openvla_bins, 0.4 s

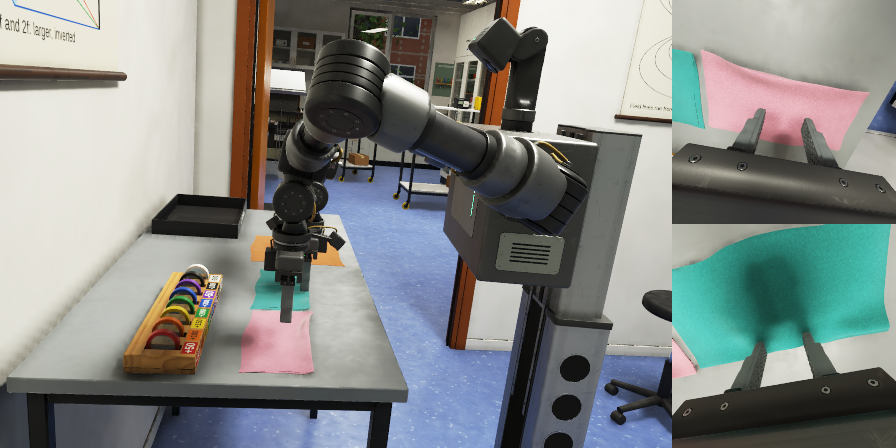R -73 134 1258, -8 97 25, -4 -25 97, 48. L -91 157 991, -9 96 25, 5 25 -97, 48. Base. Camera 464, 9 -97 -25

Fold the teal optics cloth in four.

127 133 129 128 128 128 111 128 128 128 128 128 128 112 128 128 128
